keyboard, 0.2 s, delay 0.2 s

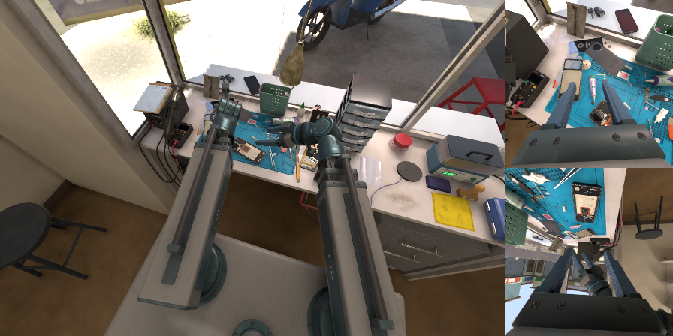R 43 587 504, -67 59 45, -55 0 -83, 60. L -105 620 643, -15 72 68, 98 0 21, 50. Camera 762, 0 84 53, 100 0 0

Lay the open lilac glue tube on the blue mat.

esc
